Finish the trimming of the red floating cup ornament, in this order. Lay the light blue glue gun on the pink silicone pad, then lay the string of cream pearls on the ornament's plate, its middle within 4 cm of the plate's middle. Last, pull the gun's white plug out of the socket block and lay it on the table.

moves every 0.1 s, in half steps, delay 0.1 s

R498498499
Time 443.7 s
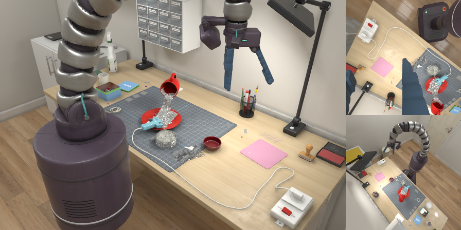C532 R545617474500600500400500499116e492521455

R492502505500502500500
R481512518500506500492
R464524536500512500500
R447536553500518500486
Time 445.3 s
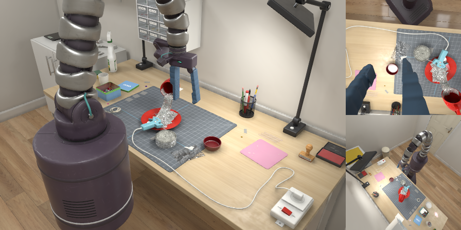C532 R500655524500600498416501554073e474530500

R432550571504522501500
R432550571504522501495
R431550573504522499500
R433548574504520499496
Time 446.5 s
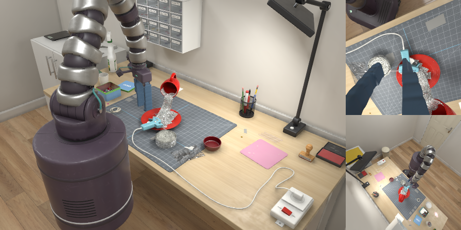C532 R459689569501600498447502585051e446557547

R481512518
R492502505504502501500
R496496501
hold
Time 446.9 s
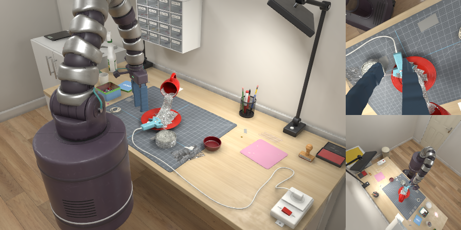C532 R457691571500600500449500586051e445559548

hold
hold
hold
R499494496
hold
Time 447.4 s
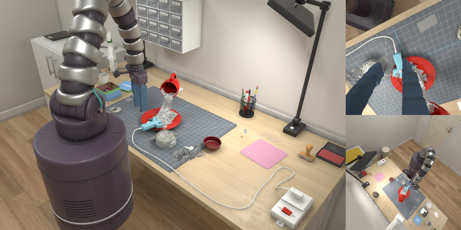C532 R456691571500600500449500586051e445559548

R499496497
hold
hold
R499498497
R499508497e494514504
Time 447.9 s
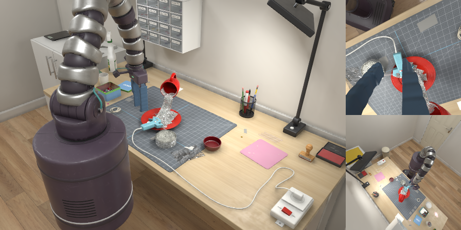C532 R456691571500600500449500586051e445559548

R499524497e494530504
R501540498e501542504
R500544500e502546505
R500540500e501544503
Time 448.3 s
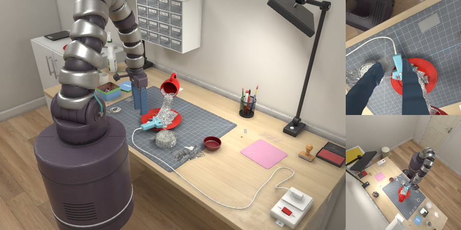C532 R456698571500600500449500586051e445567549

R498536499e500542500
R499534497e499538497
R499526497e497532497
Re499516497
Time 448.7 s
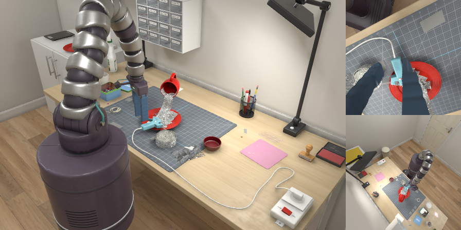C532 R456707571500600500449500586051e444575548

hold
hold
hold
hold
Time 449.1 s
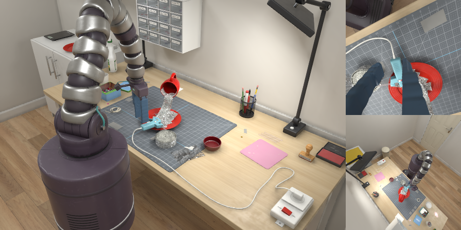C532 R456707571500600500449500586051e444575548

R501510498500496500500
R505524498500494500500
R505536498500492500500
R505540498500492500500
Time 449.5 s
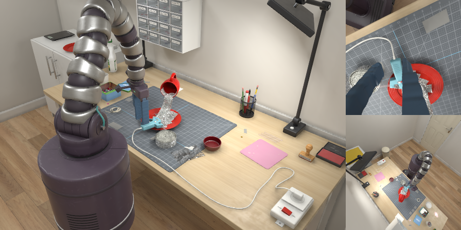C532 R457710571500600500447500585051e445578550

R505542498500494500500
R503538497503496499500
R501528496503498499500
R499518496503500499478
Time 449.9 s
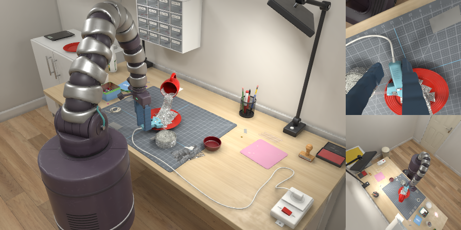C532 R458721571500600499443500582051e449587553

R501510496
R502502494500500500500
hold
hold
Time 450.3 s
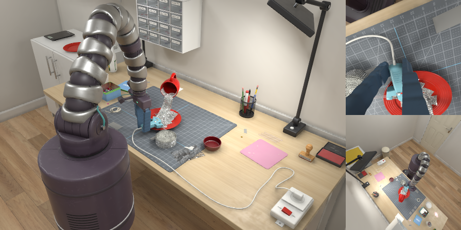C532 R458723570500600500443500582034e450588553

R499498497500500500490
R499498497500500500490
R499496497500500500490
hold
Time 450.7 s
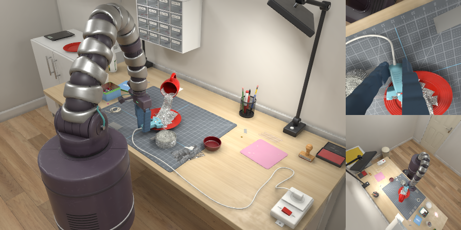C532 R459723570500600500443500582033e450588553

R500494500
R500480500
R498462499
R498442499
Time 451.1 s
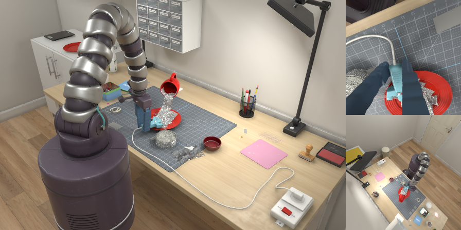C532 R459720570499600500443500582033e449585552

R500430500
R499440497
R499460496
R501478498
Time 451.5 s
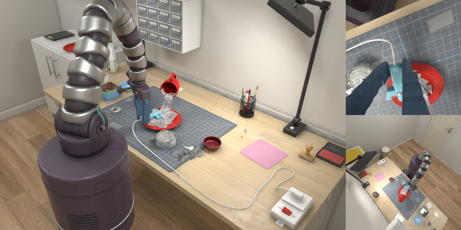C532 R458708570500600500443500582033e447575548

hold
R499496497
hold
hold
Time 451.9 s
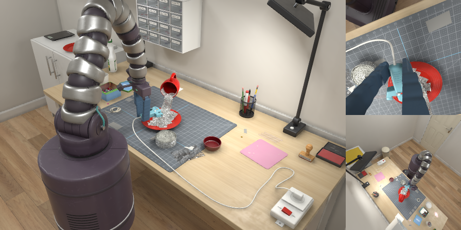C532 R459707570500600499443500582033e447574547

hold
R510488489501500498500
R526476475503500499500
R546460461
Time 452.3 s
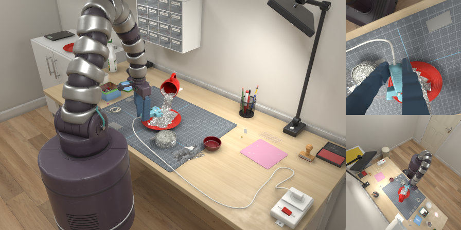C532 R460705569500600500442500582033e450572545

R562452452501502498500
R576448449
R584452443499502496500
R591458444
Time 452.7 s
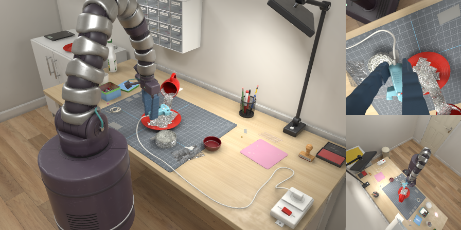C532 R474696558500600502443498582033e462563532

R594464445501500496500
R598470446501500496500e558484451
R600476447501502496500
R602486452499502496500
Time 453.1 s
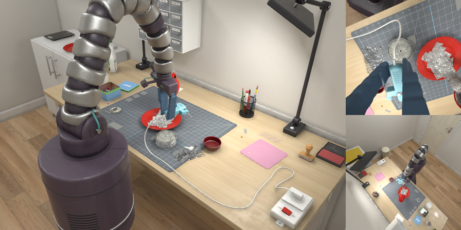C532 R495689547500600504444497583033e476559519

R607492458500502494500
R607496462502502494500
R605500462
R609506463502502494500
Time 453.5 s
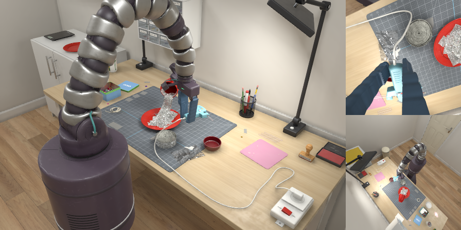C532 R517689538501600505445496583033e493562510

R610512467
R607518469503500492500
R605520470503500492500
R606528472502502494500
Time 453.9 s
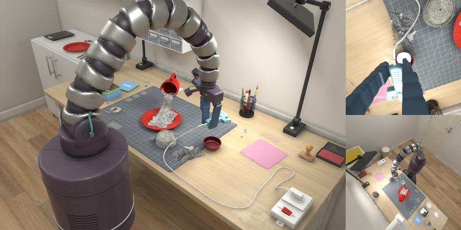C532 R540692530502600506445496583033e509570502

R609530476
R606536477
R605538481501502492500
R602544482
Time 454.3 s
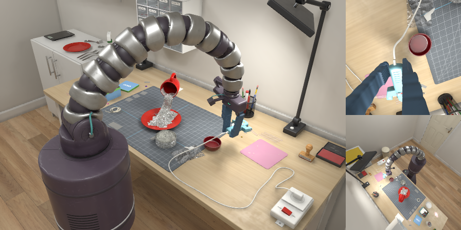C532 R563700525501600507446495584033e524584500

R602546482
R600546481e553586500
R596548482501502492500e552588491
R575554487e541586487
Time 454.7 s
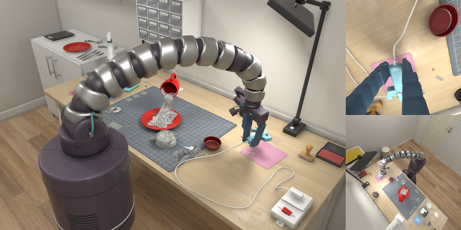C532 R582709522501600506446495584033e534598500

R550560492
R527556497
R506548500
R501532503
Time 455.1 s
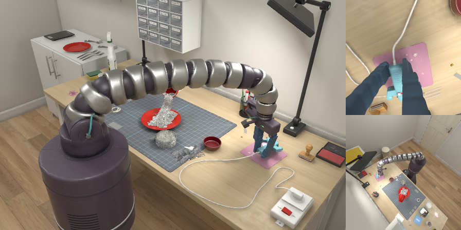C532 R593724520503600507447495585033e541618499

R499522502
R500510500
R498502499501500498500
hold
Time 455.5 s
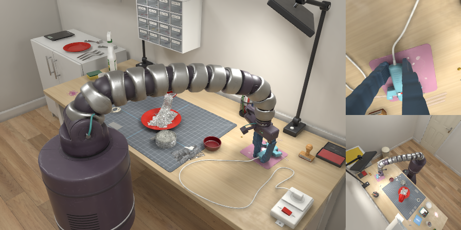C532 R594728520504600507447496585033e541620499

hold
R498500499500500500510
R497500501501500498517
hold
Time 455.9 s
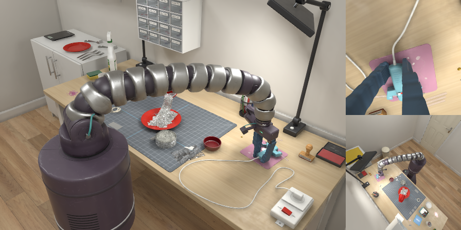C532 R594728520504600507447496585041e541620499

hold
hold
R497498501
R497482501
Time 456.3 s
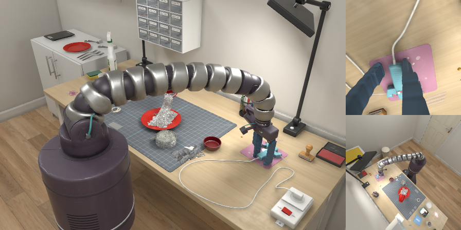C532 R594728520505600507447496585050e541620499

R495460502
R489432507
R481416512499502502500
R459420526
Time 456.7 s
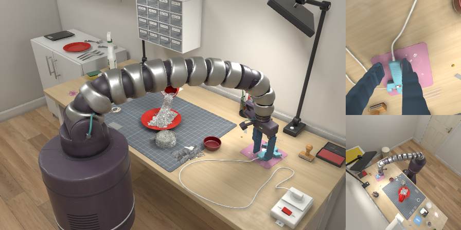C532 R592718521506600508447497585050e538608500

R437430539501504503503
R418444549501506504500
R411456553500508506500
R407462556500506506500
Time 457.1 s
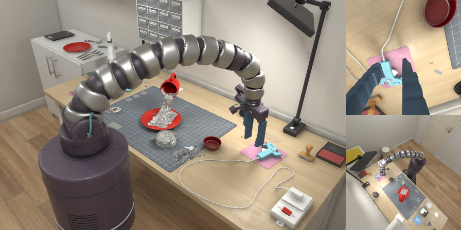C532 R578705530506599508450496587053e528590505

R404466554500506506500
R406470555501508504500
R404476554501508504504
R402480554500506506500
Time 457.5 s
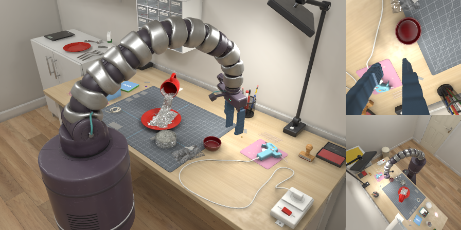C532 R558699542506599508455495589053e515579513

R402484558500506506504
R401490556500508506500
R399494555501508504500
R400494558501508504500
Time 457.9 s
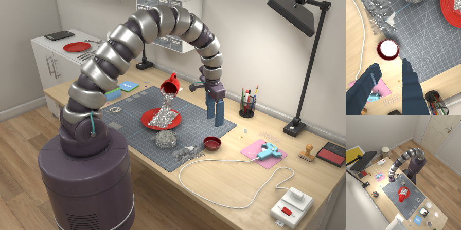C532 R538696554504600508461494592058e501574523

R400496558501506504503
R403496556501506504500
R401496556501508504500
R399498555501508504500
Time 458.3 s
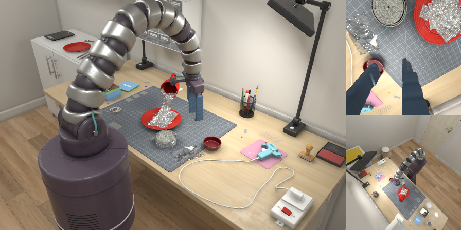C532 R520696565504600508465494593061e490572531

R402498554501506504503e428502546
R403498556501506504500
R405498557501506504500
R403498556501506504500
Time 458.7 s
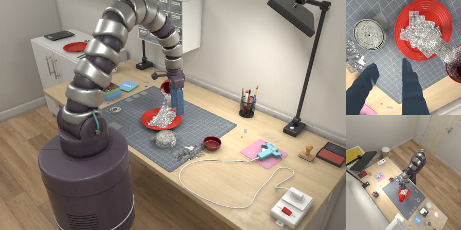C532 R496696579503600508471494595064e469572544

R400498558501508503500
R404498559503508503500
R404498561503506503504
R408500560503506503500
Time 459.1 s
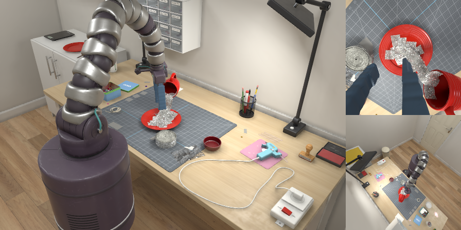C532 R476696592502600507477493597064e453574552

R405502561502506505500
R407504558502506505500
R406506560503506503500
R405512561503508503500
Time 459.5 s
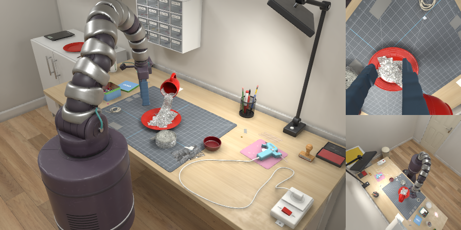C532 R456697605502600507481493598068e440579559

R404520559502508505504
R409524556502506505500
R411526559505506504504
R410532555505506504500
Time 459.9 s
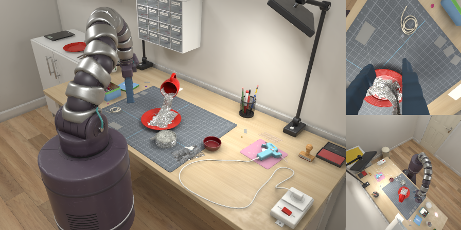C532 R436702618502600506487494599072e431589566

R408536554504506506500
R415534552504506506500
R427532544
R445522533505502504500
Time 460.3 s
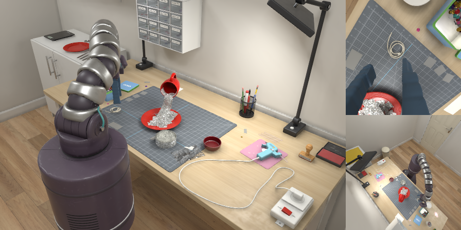C532 R417710629501600507492493599072e424603574

R465516519503502503500
R485504512504502501500
R495500502
hold
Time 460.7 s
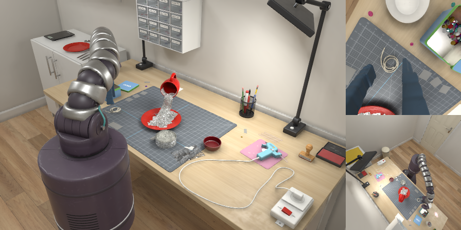C532 R411713633500600508494492600072e422608576

hold
R506512494502508501500
R510528489500514500497
R516538486500520500500
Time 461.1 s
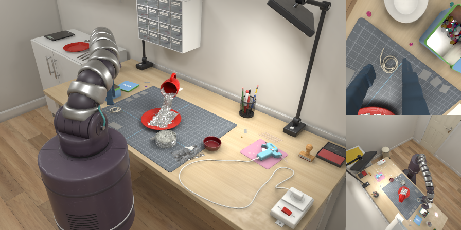C532 R412715633500600508497492600072e422608575

R517544487500522500500
R510544489500516500500
R505538493500508500500
R503524497
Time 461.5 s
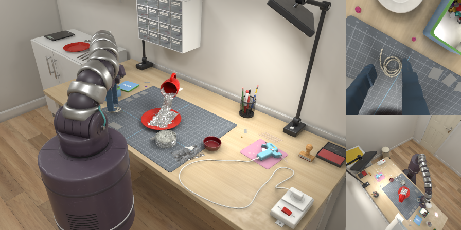C532 R414725631500600508510492599069e423614576

R501514498
R501506498
hold
R500500500503500499486
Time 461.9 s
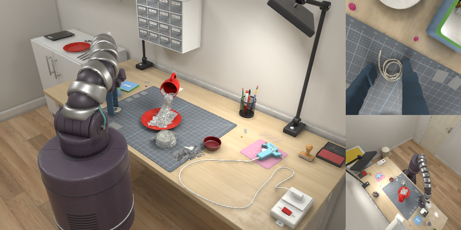C532 R415728630501600507511493599069e423616577

hold
hold
hold
R501500498504500499486
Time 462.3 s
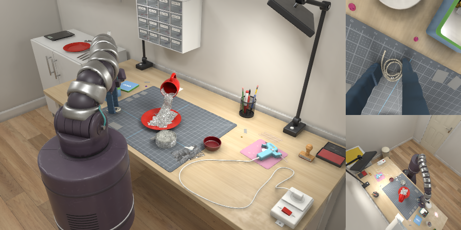C532 R414728630501600507511492599056e423616577

hold
R499500502509500499482
R499500502513500498500
R500500500518500498485
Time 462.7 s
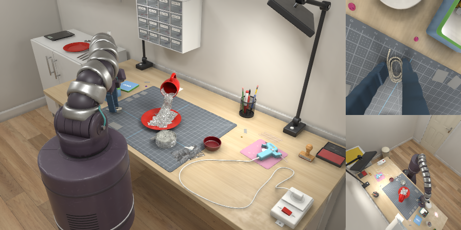C532 R414728631501599513511487599029e421613574

R499500497520500499500
R499500496516500497481
R500500494511500498500
R500500494505500498500
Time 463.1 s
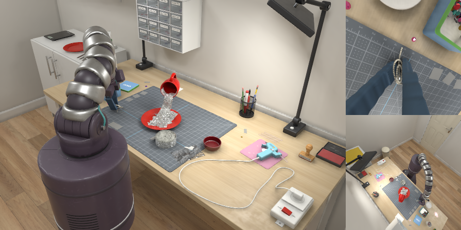C532 R415728631503596528511472595002e416608569

hold
R499490497497500501500
R498474495e505488498
R498452495496500501500e502470490
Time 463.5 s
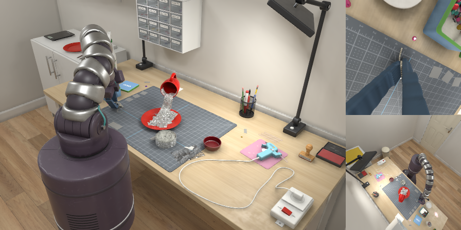C532 R415728630503596529511471595002e416607569

R498436493
R498440493494500500500
R498448495494500500500
R497468497
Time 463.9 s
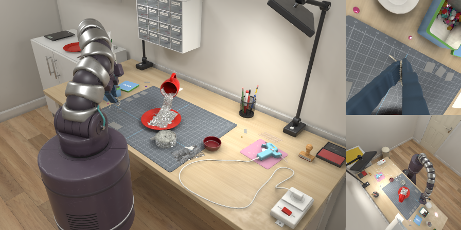C532 R415715629503596527511473596001e415597566

hold
R499496497
hold
hold
